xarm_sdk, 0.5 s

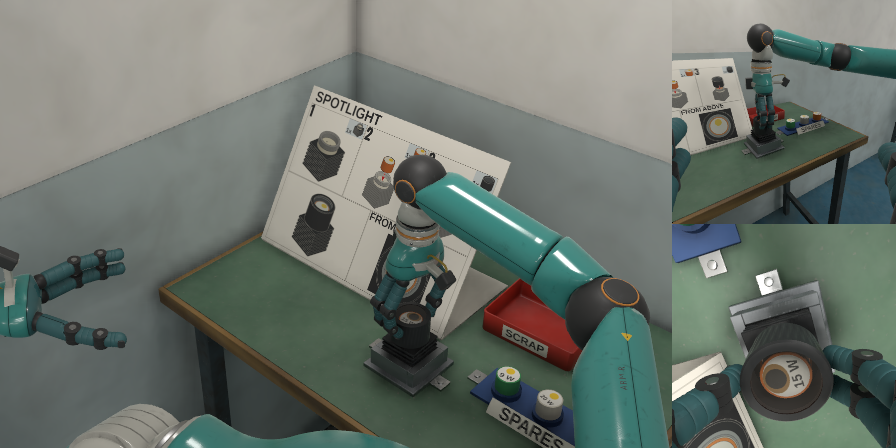R 545 78 96, 1 1 -100, -80 59 0, 50, tips 0 -33 145, 12 34 146, -12 34 146. L 269 389 253, 54 -84 -7, -84 -54 -4, 126, tips 0 75 145, 12 -74 147, -12 -74 147. Base. Camera -413 -160 911, 78 29 -55, 35 -94 0
right.set_servo_cartesian([545.2, 78.0, 96.3, -179.7, 0.6, -126.4])
right.set_gripper_position(339)
right.move_thumb(0.0, -33.4, 145.0)
right.move_index(11.5, 33.7, 146.2)
right.move_middle(-11.5, 34.3, 146.3)
left.set_servo_cartesian([269.1, 388.6, 252.6, -148.0, -85.3, -89.5])
left.set_gripper_position(850)
left.move_thumb(0.0, 75.2, 145.4)
left.move_index(11.5, -74.1, 146.5)
left.move_middle(-11.5, -74.1, 146.5)
base.move(0.0, 0.0, 0.0)

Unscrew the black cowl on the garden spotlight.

right.set_servo_cartesian([545.5, 79.6, 97.4, -179.7, 0.3, -62.8])
right.set_gripper_position(240)
right.move_thumb(0.0, -5.7, 135.6)
right.move_index(11.5, 11.8, 140.7)
right.move_middle(-11.5, 10.5, 140.5)
left.set_servo_cartesian([269.0, 388.7, 252.6, -147.8, -85.3, -89.6])
